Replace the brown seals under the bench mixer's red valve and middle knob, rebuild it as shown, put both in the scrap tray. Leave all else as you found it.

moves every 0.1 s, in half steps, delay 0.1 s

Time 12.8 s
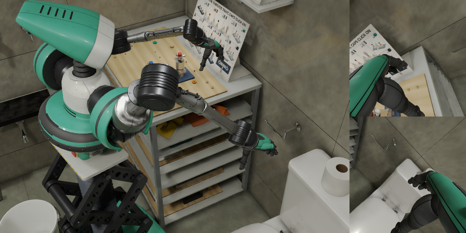C542 R556757484500600500578499563096t515488623i521606624m504606625r487607622l472604602e482650446 L528746612500600500423500436096t515512623i521394624m504394625r487393622l472396602e431722620

R500540500e498542500 Le512524507
R500540500e498544498 Le514526507
R500540500e498544496 Le514526507
R500538500e496544496 Le514524507
R500536500e494544496 Le514524507
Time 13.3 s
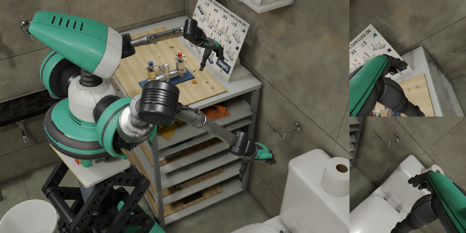C542 R557768484500600500578499563096t515488623i521606624m504606625r487607622l472604602e482662446 L528746612500600500423500436096t515512623i521394624m504394625r487393622l472396602e434729622

R498532500e494540496 L500500500e514522507
R498528500e494534496 Le512520505
R500522500e496530496 L498500500e510516503
R500518498e498524496 Le508514503
R500512498e498518496
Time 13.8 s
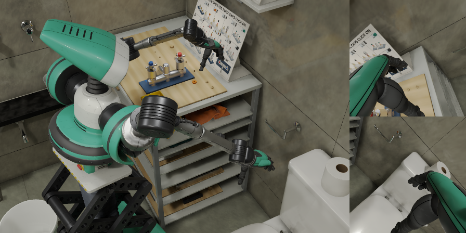C542 R557776484501600500578499563096t515488623i521606624m504606625r487607622l472604602e480672445 L528746612500600500423500436096t515512623i521394624m504394625r487393622l472396602e437735624

Re498510496 L500500500
hold
R498500500
hold
hold
hold
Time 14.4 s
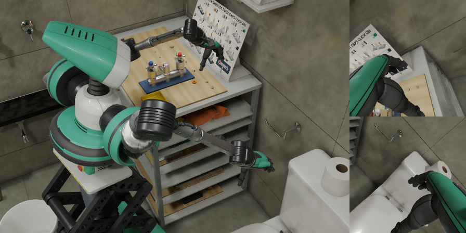C542 R556777484500600500578499563096t515488623i521606624m504606625r487607622l472604602e479675444 L528746612500600500423500436096t515512623i521394624m504394625r487393622l472396602e438736624

hold
Li501500500r500511501l500502501
Li502500500m501500500r500542494l502524507
Li502500500m502500500r502563467l506554496
Lr503549448l507560467
Ll505536455
